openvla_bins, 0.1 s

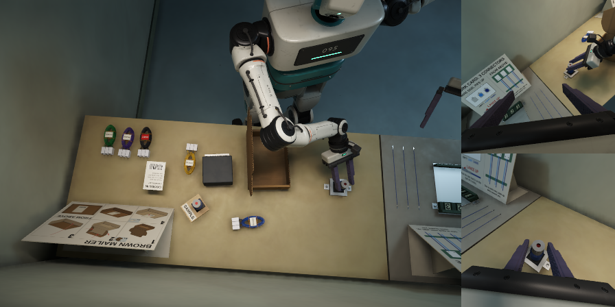R 448 121 1185, 29 83 47, -91 39 -12, 48. L 709 -70 995, -24 87 42, -83 -41 38, 128. Base. Camera 1256, 1 -26 -96

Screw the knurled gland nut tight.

128 128 128 134 125 129 96 128 128 128 128 128 128 255 128 128 128
